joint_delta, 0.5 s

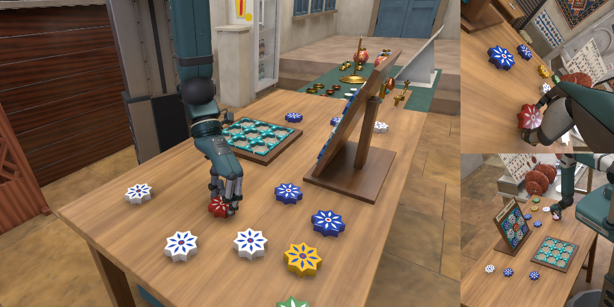R joints 8 86 95 -40 -17, 544 -66 23, 3 -18 -98, 100 9 1, 30, tips 15 15 124, 15 77 126, 6 43 74. Torso joints 935. Base. Camera 954 -259 392, -77 41 -49, 48 87 -4

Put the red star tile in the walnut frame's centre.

R495460550489500484t500506500i501494499m500500495 B500500500
